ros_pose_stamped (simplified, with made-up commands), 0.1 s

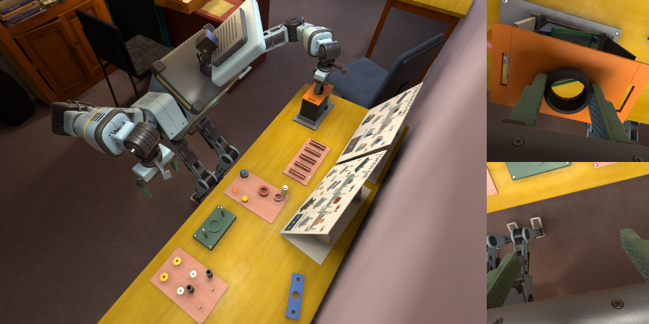R 318 -467 333, 0 0 -100, 0 -100 0, 110. L 483 375 180, 0 0 -100, 3 -100 0, 45. Base. Camera 803 -686 1112, -33 45 -83, 82 58 -1
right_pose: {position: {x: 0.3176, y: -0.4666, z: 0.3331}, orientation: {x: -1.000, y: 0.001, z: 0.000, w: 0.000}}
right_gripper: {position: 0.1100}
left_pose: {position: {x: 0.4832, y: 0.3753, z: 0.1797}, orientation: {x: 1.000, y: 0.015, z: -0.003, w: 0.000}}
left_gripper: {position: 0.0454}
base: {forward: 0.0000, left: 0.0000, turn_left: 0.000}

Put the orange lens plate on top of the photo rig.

right_pose: {position: {x: 0.3175, y: -0.4666, z: 0.3331}, orientation: {x: -1.000, y: 0.001, z: 0.000, w: 0.000}}
left_pose: {position: {x: 0.4840, y: 0.3760, z: 0.1747}, orientation: {x: 1.000, y: 0.015, z: -0.002, w: 0.000}}
left_gripper: {position: 0.0394}
